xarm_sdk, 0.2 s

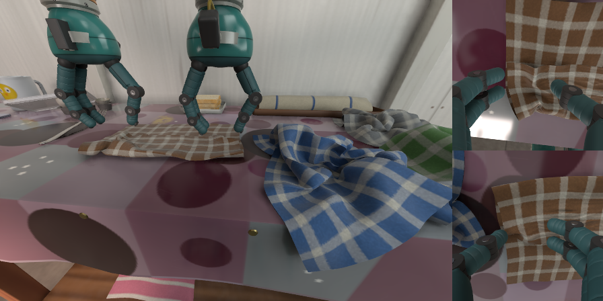R 433 44 841, -1 1 -100, -5 100 1, 44, tips 0 -31 145, 12 30 147, -12 30 146. L 437 247 846, 0 0 -100, 11 -99 0, 52, tips 0 35 145, 12 -33 146, -12 -34 146. Base. Head 6 29. Camera 185 9 925, 87 9 -48, 10 -99 0
right.set_servo_cartesian([433.4, 43.7, 841.4, 179.6, -0.3, -176.8])
right.set_gripper_position(298)
right.move_thumb(0.0, -31.4, 145.2)
right.move_index(11.5, 29.9, 146.6)
right.move_middle(-11.5, 29.8, 146.5)
left.set_servo_cartesian([436.5, 246.5, 845.7, -179.8, 0.2, 6.3])
left.set_gripper_position(349)
left.move_thumb(0.0, 35.2, 145.2)
left.move_index(11.5, -33.5, 146.3)
left.move_middle(-11.5, -34.0, 146.4)
base.move(0.0, 0.0, 0.0)
head.move(5.8, 28.6)

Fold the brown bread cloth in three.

right.set_servo_cartesian([440.6, 42.5, 843.5, 179.6, -0.3, -173.8])
right.move_thumb(0.0, -31.5, 145.1)
right.move_index(11.5, 29.4, 146.2)
right.move_middle(-11.5, 30.1, 146.5)
left.set_servo_cartesian([441.5, 247.0, 847.7, -179.8, 0.2, 15.3])
left.set_gripper_position(348)
left.move_thumb(0.0, 34.9, 145.2)
left.move_index(11.5, -33.1, 146.2)
left.move_middle(-11.5, -34.2, 146.4)
head.move(5.9, 28.6)
